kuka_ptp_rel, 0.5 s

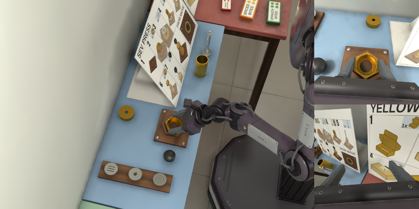R joints -12 84 -23 79 -20 39 -113, 463 -483 208, 54 54 -65, 52 -82 -25, 110. L joints -9 25 -45 92 28 -33 -152, 442 134 41, 70 -1 -71, -2 -100 0, 58. Torso joints 914. Camera 328 955 1500, 11 -51 -85, -97 -22 1

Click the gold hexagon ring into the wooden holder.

R: PTP_REL {A1 1.03, A2 -0.46, A3 -0.31, A4 -0.26, A5 -1.10, A6 -0.25, A7 -0.62}
L: PTP_REL {A1 0.60, A2 -0.31, A3 0.46, A4 -1.69, A5 -1.99, A6 0.71, A7 1.40}
L: GRIP(73.7)
